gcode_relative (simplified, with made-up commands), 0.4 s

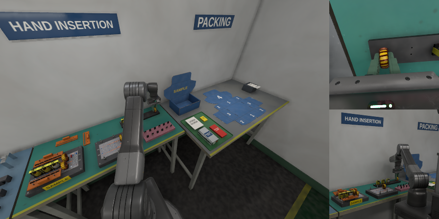R 663 -406 42, 0 1 -100, 1 100 1, 19. Base. Camera -94 -47 701, 67 -41 -62, -52 -85 0

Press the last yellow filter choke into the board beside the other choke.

G91 G1 X-3.9 Y5.4 Z24.4 A0.2 B0.1 C3.0 S0.0
